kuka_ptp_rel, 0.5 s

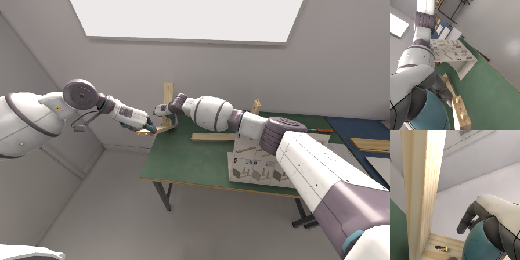R joints 76 12 -83 75 48 -35 -19, 806 213 950, 55 1 -83, 15 98 11, 30, tips 24 23 135, 24 94 140, 9 54 93. L joints 50 70 -41 125 -86 60 122, 537 235 1101, 38 -3 -92, 7 100 -1, 34, tips 22 -21 153, 23 -95 155, 8 -56 79. Torso joints 557. Base. Head 2 46. Camera 124 3 1539, 69 3 -72, 4 -100 0

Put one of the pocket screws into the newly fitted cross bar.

R: PTP_REL {A1 -2.81, A2 -0.59, A3 0.83, A4 1.56, A5 -18.04, A6 -0.64, A7 4.21}
R: GRIP(11.4)
R: SET_thumb({thumb_x 0.5, thumb_y 8.4, thumb_z 0.0})
R: SET_index({index_x 2.1, index_y -16.1, index_z -0.1})
L: PTP_REL {A1 4.40, A2 -2.30, A3 -0.25, A4 -2.54, A5 0.78, A6 2.67, A7 -0.21}
L: GRIP(18.9)
